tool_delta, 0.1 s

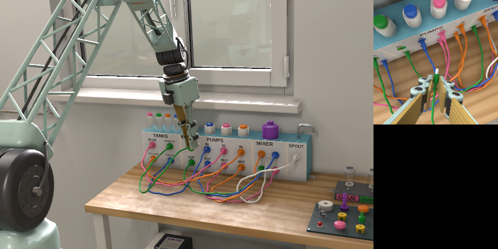R -19 590 1711, 15 98 10, 61 -1 -79, 13. Camera 761, -2 29 96, 100 6 0

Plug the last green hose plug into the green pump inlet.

R508470509504501483487
